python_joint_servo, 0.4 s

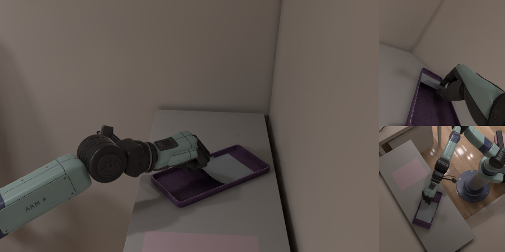R joints 22 73 108 98 -79 29 12, 449 439 1091, 11 61 -79, 23 75 62, 0, tips 15 40 125, 16 54 126, 6 43 71, -10 41 63, -21 39 57. Camera 1071 -169 1666, -64 60 -48, 67 74 2
arm.servo_j([0.393, 1.280, 1.879, 1.715, -1.377, 0.514, 0.209])
arm.gripper.move(0.000)
arm.move_thumb(0.015, 0.040, 0.125)
arm.move_index(0.016, 0.054, 0.126)
arm.move_middle(0.006, 0.043, 0.071)
arm.move_ring(-0.010, 0.041, 0.063)
arm.move_little(-0.021, 0.039, 0.057)

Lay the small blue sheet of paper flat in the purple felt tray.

arm.servo_j([0.402, 1.289, 1.866, 1.730, -1.383, 0.501, 0.209])
arm.move_thumb(0.015, 0.045, 0.124)
arm.move_index(0.017, 0.047, 0.124)
